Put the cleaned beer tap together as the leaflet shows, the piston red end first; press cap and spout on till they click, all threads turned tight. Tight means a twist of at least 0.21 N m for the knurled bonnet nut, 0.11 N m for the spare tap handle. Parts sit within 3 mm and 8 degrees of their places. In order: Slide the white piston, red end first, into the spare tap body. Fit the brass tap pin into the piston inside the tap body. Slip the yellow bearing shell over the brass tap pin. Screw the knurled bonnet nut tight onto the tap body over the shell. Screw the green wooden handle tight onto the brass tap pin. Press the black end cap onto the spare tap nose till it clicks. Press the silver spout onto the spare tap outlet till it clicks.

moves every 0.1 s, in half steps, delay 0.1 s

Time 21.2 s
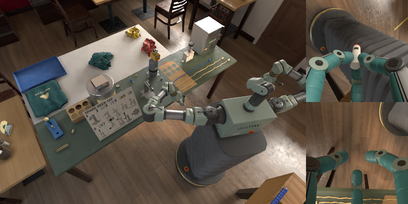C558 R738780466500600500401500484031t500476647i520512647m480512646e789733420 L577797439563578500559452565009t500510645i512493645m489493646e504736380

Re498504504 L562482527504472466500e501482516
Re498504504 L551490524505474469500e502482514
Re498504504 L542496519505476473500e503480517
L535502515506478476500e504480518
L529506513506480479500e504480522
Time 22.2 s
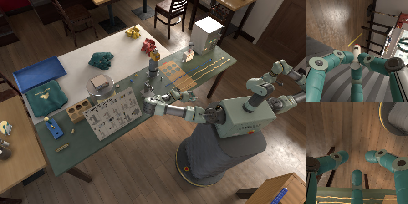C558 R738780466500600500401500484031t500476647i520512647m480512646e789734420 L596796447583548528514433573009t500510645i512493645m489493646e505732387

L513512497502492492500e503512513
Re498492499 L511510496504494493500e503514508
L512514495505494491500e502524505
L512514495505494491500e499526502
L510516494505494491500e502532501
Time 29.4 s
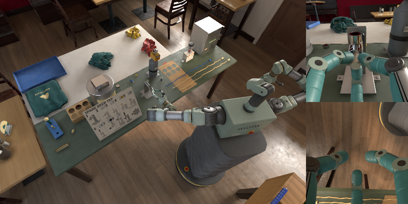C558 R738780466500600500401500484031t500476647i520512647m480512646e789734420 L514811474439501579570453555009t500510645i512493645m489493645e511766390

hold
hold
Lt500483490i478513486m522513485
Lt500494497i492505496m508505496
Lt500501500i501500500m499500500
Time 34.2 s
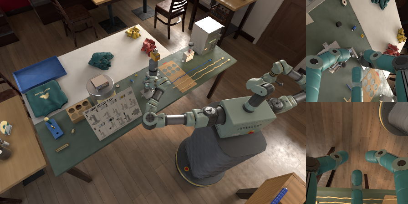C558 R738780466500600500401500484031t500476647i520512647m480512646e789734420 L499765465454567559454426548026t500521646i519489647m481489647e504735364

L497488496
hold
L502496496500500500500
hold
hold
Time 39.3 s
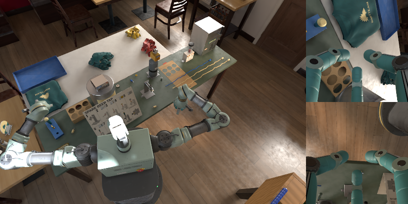C558 R559780409500600500402500482031t500476647i520512647m480512646e611734363 L320763404456571555444431546026t500521646i519489647m481489647e327735306

hold
L499510497499494493500t500499500i499501500m501501499
L493526496498488486500
L485556494497474471500
L476580494496462460500m501500500
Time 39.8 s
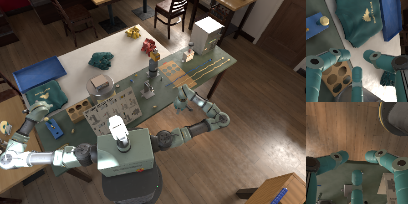C558 R559780409500600500402500482031t500476647i520512647m480512646e611734363 L319766404458574552439434544024t500520646i518490647m482490646e327735306

L472604492493450449500
L469616490489440443500
L468622488488434442500
L467622485484428444500
L468620483480426449500
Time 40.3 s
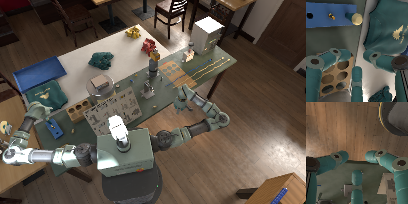C558 R559780409500600500402500482031t500476647i520512647m480512646e611734363 L312793402475592529405472509024t500520646i518490647m483490646e326739314

L468616483476424451500
L470606484474428459500
L474592484475434466500
L481570488479448475500
L488546489486464484500
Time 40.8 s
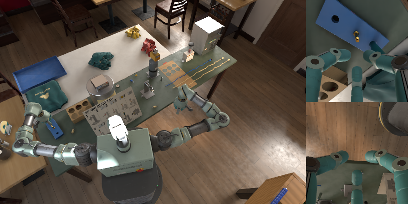C558 R559780409500600500402500482031t500476647i520512647m480512646e611734363 L307815398495600505407497465024t500520646i518490647m483490646e328746326

L495522493492480494500
L498508495496492498500
hold
hold
hold
hold
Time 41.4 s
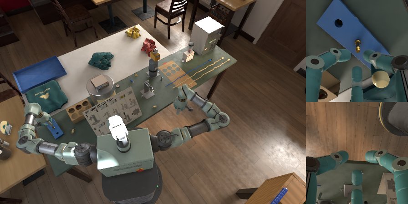C558 R559780409500600500402500482031t500476647i520512647m480512646e611734363 L306820397500600500412500453024t500520646i518490647m483490646e329749332

hold
hold
L501494498
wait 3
L501506498
L501518498
L499534497e504506509
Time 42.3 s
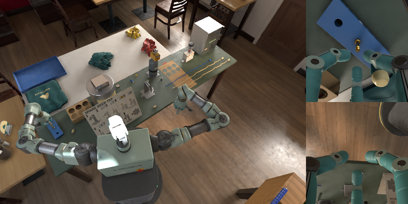C558 R559780409500600500402500482031t500476647i520512647m480512646e611734363 L305819397500600500412500453024t500520646i518490647m483490646e329749332

L499544497e505510512
L499540497e505514512
L502530496
L501516498
hold
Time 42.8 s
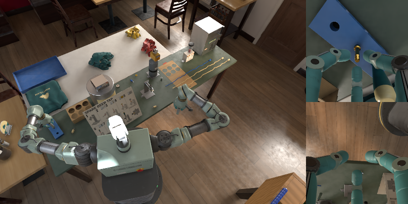C558 R559780409500600500402500482031t500476647i520512647m480512646e611734363 L305828397500600500412500453024t500520646i518490647m483490646e330751333

hold
hold
Lt500496500i496502500m503502500
Lm504502500
Lt500495500i495502500m504502500
Lt500495500i495502500m504502500
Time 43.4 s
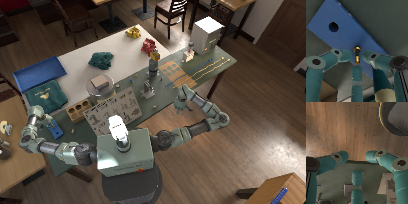C558 R559780409500600500402500482031t500476647i520512647m480512646e611734363 L305829397500600500412500453017t500516646i515492647m485491646e330752334

Lt500495500i495502500m504502500
Lt500495500i495503500m504503500
Lt500495500i495503500m504503500
Lt500495500i495503500m504503500
Lt500499500i499501500m501500500
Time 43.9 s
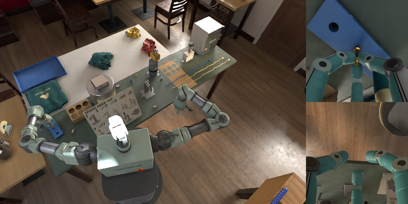C558 R559780409500600500402500482031t500476647i520512647m480512646e611734363 L305829397500600500412500453005t500510647i509494647m490494647e330752334

Lt500494496i492505494m508505495
Lt500488492i484510488m516509489
Lt500484490i479512484m520512485
L502496496i481512486m519511486
L502488496
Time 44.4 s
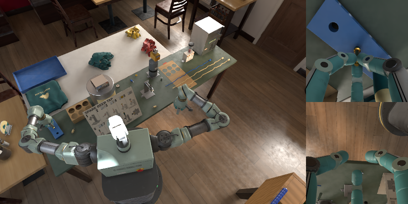C558 R559780409500600500402500482031t500476647i520512647m480512646e611734363 L305829397500600500412500453002t500508646i507495646m491495646e330752334

L502480496
L501462498
L503448499
L509430496500504500500
L520420492500508500500
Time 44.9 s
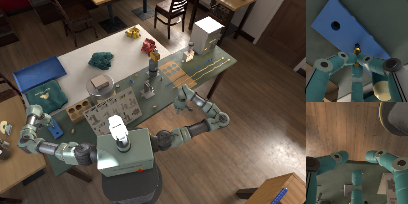C558 R559780409500600500402500482031t500476647i520512647m480512646e611734363 L305824397500600500412500453001t500508646i507496646m492496646e329750332

L535410485500514500500
L551404480500518500500
L563400474500524500500
L571398472500526500500
L575398469498528499500
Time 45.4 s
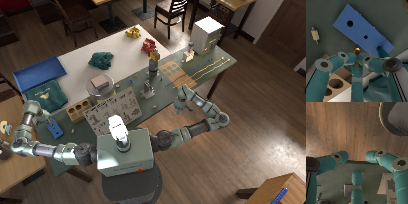C558 R559780409500600500402500482031t500476647i520512647m480512646e611734363 L315803394500600500406500465001t500508646i507496646m492496646e327741323

L577398470498528499500
L575398469498528499500
L576398472500528500500
L575398469498528499500
L576398472498528499500
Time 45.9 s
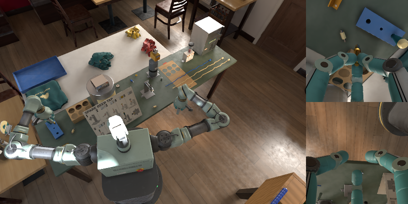C558 R559780409500600500402500482031t500476647i520512647m480512646e611734363 L331781387499600500401499485001t500508646i507496646m492496646e326735318

L570406474499528497500
L562416476499524497500
L548436482498518499500
L532454485500512500500
L518476491
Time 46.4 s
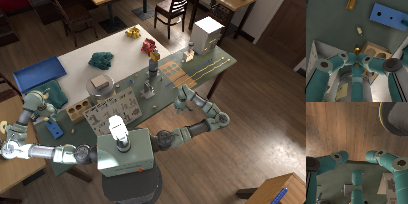C558 R559780409500600500402500482031t500476647i520512647m480512646e611734363 L344764382500600500400500502001t500508646i507496646m492496646e327731319

hold
hold
L501498498498500499500
hold
hold
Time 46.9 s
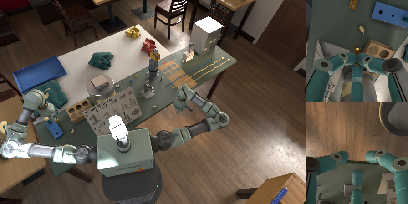C558 R559780409500600500402500482031t500476647i520512647m480512646e611734363 L346761382500600500400500505001t500508646i507496646m492496646e327730320

hold
B503496495
B508488486
B515478475
L510494507 B520470466
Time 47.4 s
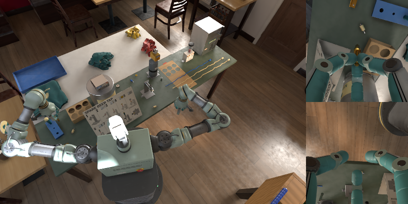C558 R563779409501600500401501485031t500476647i520512647m480512646e616734362 L349762386500600500400500507001t500508646i507496646m492496646e331730329

B525462457
B529455449
B532449442
B534444437
Li481511487m518510488 B536441434
